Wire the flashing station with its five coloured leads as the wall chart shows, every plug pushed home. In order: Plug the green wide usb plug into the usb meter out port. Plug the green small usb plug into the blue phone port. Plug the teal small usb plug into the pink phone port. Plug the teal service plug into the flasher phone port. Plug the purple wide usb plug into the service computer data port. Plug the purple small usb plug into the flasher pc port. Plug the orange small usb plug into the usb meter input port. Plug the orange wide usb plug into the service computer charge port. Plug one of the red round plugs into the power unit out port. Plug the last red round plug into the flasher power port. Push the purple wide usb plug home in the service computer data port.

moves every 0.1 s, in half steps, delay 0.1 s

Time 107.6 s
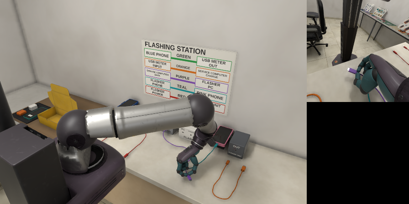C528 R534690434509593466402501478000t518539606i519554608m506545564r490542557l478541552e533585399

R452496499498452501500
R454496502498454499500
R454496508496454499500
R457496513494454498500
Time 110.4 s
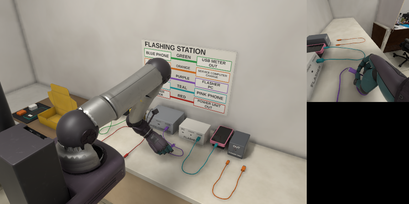C528 R518686477551579534553502415000t518539606i519554608m506545564r490542557l478541552e503572447

R526494542493460511500l500500499
R523496537488464515500
R518498532482470522500
R515500527477474525500
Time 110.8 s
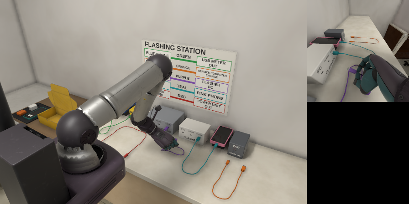C528 R522686485537584540571502430000t518539606i519554608m507545563r490542557l478541551e504568445

R515500527475478524500
R515502527475480522500
R517504528479484517500
R517506530486488513500
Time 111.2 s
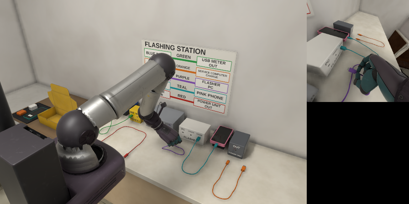C528 R524686489522592532578503438000t518539606i519554608m507545563r490542557l478541551e507566442

R516504525492494506500
R514502518
R508500510
R503500503
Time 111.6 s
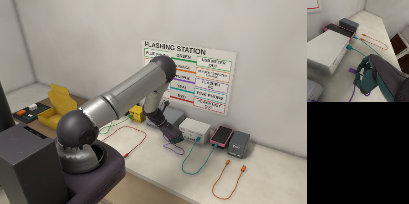C528 R526688494515595526581503442000t518539606i519554608m507545563r490542557l478541551e507569442

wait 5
R501500496
hold
hold
hold
R505498505501498502500
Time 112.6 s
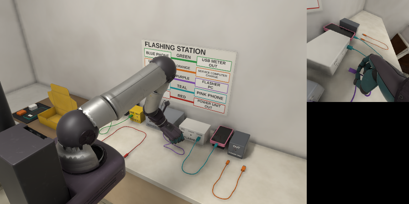C528 R527688494515595526581503442000t518539606i519554608m507545563r490542557l478541551e507569442

R511498513501496504500
R516498519503494505500
R518498524502494507500
R520498524504494507500
